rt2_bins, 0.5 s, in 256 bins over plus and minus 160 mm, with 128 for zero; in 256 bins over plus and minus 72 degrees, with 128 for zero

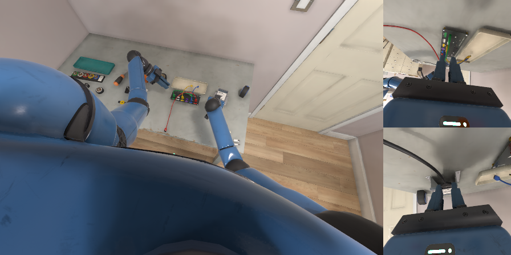R 614 53 59, 69 -2 -72, 3 100 0, 23. L 566 380 115, 8 -66 -75, 99 12 0, 14. Camera 82 22 797, 37 14 -92, 37 -93 0

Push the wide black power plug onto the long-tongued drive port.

0 132 129 128 128 128 128 255 128 128 128 128 128 128 218
